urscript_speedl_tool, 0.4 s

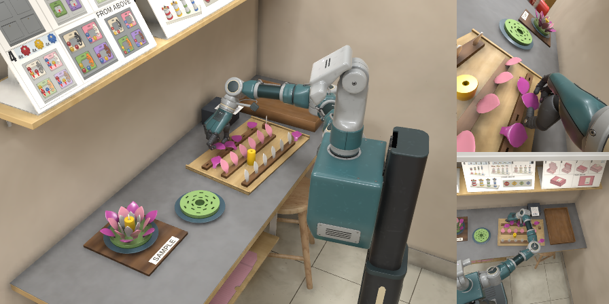R -39 1077 1636, -5 100 3, -66 -1 -75, 19, tips 17 22 107, 17 70 108, 6 44 66, -9 41 59, -21 40 53. Base. Camera 1125, 0 56 83, 100 0 0

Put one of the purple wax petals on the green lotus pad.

speedl(in_tool([0.003, 0.002, -0.005, 0.00, 0.00, 0.00]), a=5)
rq_move(242)
set_thumb([0.000, 0.000, 0.000])
set_index([-0.001, -0.003, -0.002])
set_middle([0.000, 0.003, -0.006])
set_ring([-0.002, 0.002, -0.004])
set_little([-0.001, 0.003, -0.006])
set_base([0.000, 0.000, 0.000])
